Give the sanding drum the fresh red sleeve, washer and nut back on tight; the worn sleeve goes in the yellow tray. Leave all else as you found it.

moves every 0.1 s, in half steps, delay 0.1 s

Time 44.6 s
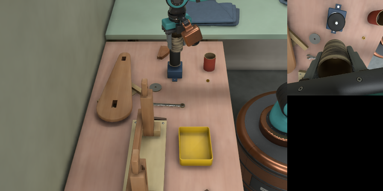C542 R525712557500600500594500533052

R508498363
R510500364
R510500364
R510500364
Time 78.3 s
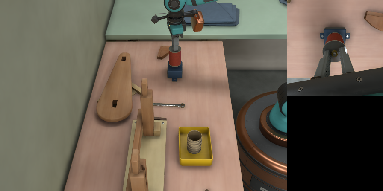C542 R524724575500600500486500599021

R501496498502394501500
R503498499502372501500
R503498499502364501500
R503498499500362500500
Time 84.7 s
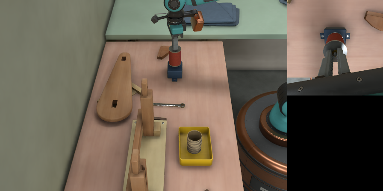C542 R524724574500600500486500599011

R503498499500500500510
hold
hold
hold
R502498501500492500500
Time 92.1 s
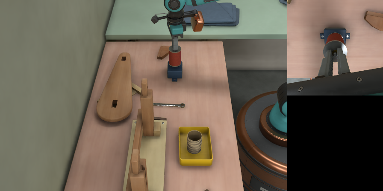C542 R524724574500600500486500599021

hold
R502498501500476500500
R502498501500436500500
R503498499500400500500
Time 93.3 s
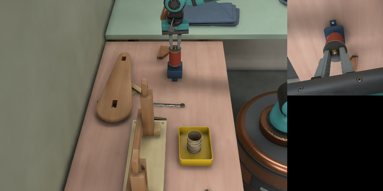C542 R524724574500600500400500492021

R503498499500370500500
R501498498500370500500
R501498498499370502500
R500498500499370502500
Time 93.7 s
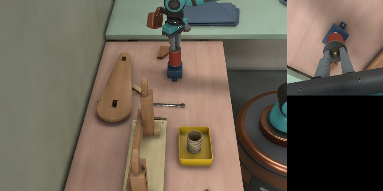C542 R524724574500600500434500425021

R502496501500370500500
R503496499500368500500
R503498499500368500500
R503498499500370500500
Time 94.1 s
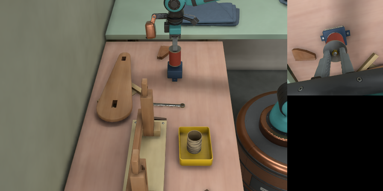C542 R524724574500600500504500400021

R503498499500370500500
R503498499500370500500
R501498498500370500500
R500498500500392500500
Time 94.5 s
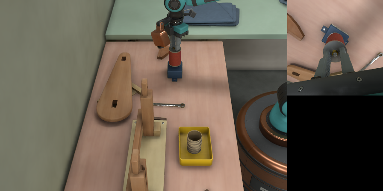C542 R524724574500600500572500430021

R500498500500432500500
hold
hold
R503496499500500500479
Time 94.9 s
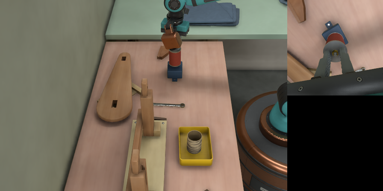C542 R524724574500600500593500463021

hold
hold
R503498499500500500500
R503498499500522500500
R503498499500562500500
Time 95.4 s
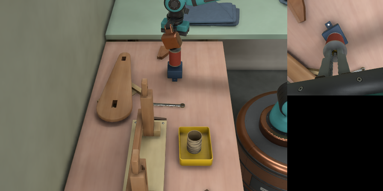C542 R524724574500600500593500463012

R503498499500600500500
R503498499500622500500
R503498499500628500500
R503498499500500500500
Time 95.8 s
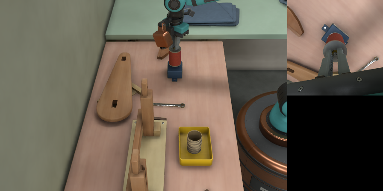C542 R524724574500600500567500425012

hold
hold
hold
hold
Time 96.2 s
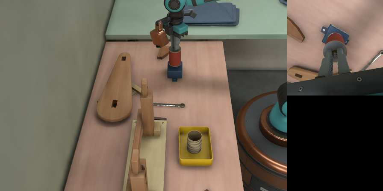C542 R524724574500600500563500422012

R501498498500500500500
R501498498500514500500
R501498498500532500500
R501498498500546500500
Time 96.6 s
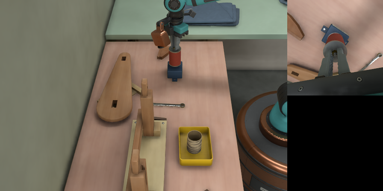C542 R524724574500600500565500424012

R503498499500550500500
R503498499500538500500
hold
hold
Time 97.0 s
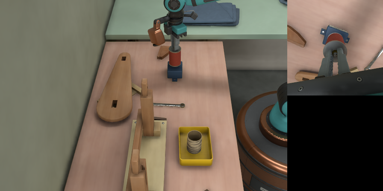C542 R524724574500600500545500411012

hold
hold
R501494498500504500515
R501490498500504500503
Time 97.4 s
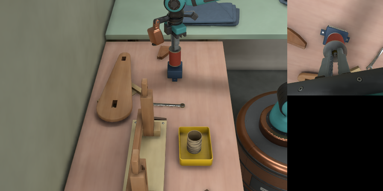C542 R524724574500600500542500409012

R503472499
R503452499500502500523
R502424501
R501404498500500500528
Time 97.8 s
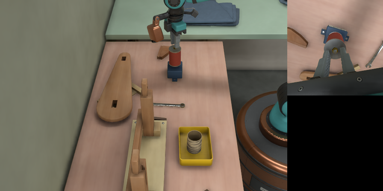C542 R524719574500600500541500409034

R501404498
R503422499
R503452499
hold
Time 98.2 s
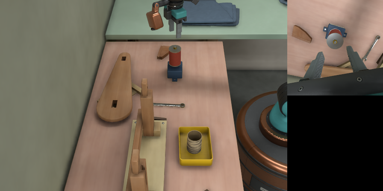C542 R524705574500600500541500409051

hold
hold
hold
hold
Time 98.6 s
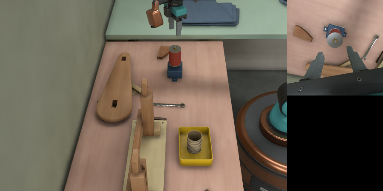C542 R524703574500600500541500409051

hold
hold
hold
hold
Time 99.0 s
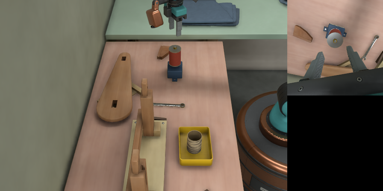C542 R524703574500600500541500409051

hold
hold
hold
hold
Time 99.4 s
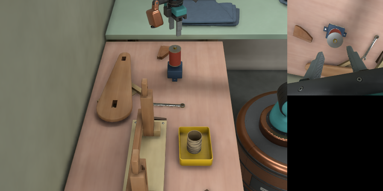C542 R524703574500600500541500409051

done
